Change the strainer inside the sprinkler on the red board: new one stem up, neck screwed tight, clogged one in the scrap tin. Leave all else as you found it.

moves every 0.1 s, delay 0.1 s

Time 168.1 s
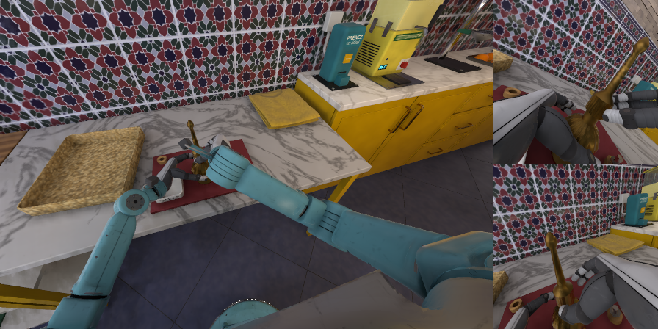C549 R466596344433567531541500591047t515518624i521579625m504581625e550599289 L460613345588531537539500408092t515507624i521400625m504399625e422607233

Ri500502500 Lt500487500i500512500m500512500
L500502500t500494500i500502500m500501500
Lt500479500i500510501m500504500
Lt501465496i499519499m500509499
Rt500503500i500498500m500498500 L499501500t501460494i499525498m500512499
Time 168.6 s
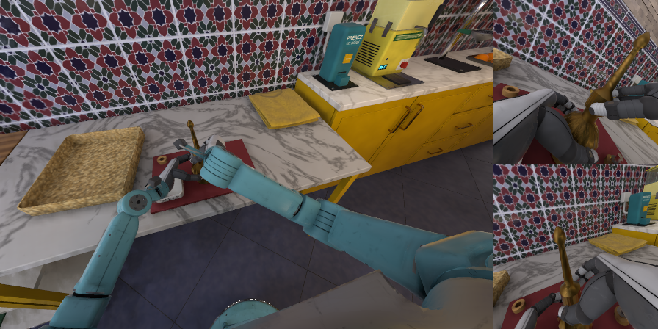C549 R463598346432567531541500591050t515515624i521579625m504579625e548599290 L461614346588531537539500408073t516497624i522410625m504408625e422607234

Rt500505500i500495500m500496500 Lt502460493i499526497m500514498
Rt500505500m500496500 Lm500515498
Rt500504500i500496500m500496500
Rt500504500i500496500m500496500 Li498525498
Rt500504500i500496500m500496500
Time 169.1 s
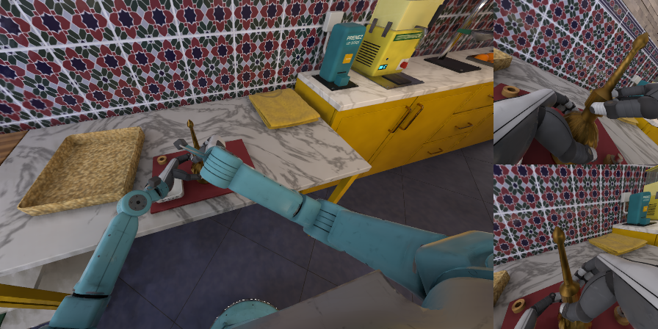C549 R463598346432567531541500591039t515520624i521574625m504574625e548599290 L461614346588530537539500408070t516495624i522411625m504409625e422607234

Rt500504500i500496500m500496500
Rt500504500i500496500m500496500
Rt500499500i500501500m500499500
Rt501511497i500493498m500497499
Rt502525493i500484496m500493498 L500502500
Rt503535487i499477493m500489496
hold
Rt504534487i499477492m501488496
R500500501499498500500
R500500501500497500500 L500503500
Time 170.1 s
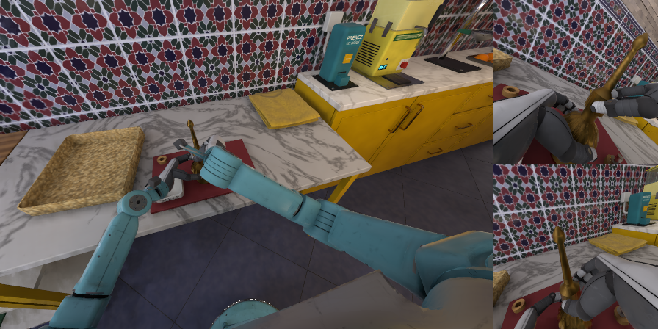C549 R463598346432567531541500591029t515525624i521570625m504569625e548599290 L461614346588530537539501408070t516495624i522411626m504408625e422607234

R500500502500497500500 L500504500
R499500502500496501500
R500500503500490501500
R500500503500484500500
R500500503500481500500
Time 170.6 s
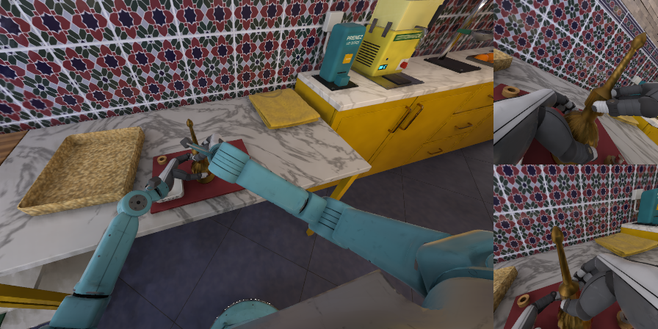C549 R463598346429567522530500595029t517525624i521569625m504568624e551598291 L460614346588530538539501408070t517494624i522411626m504408625e422607234

R499499502500480500500t501536486i499478493m500491497e524490514 L500504499
R500500502500480500500
R500500502499480500500
R499500502499480500500
R499500503500480501500
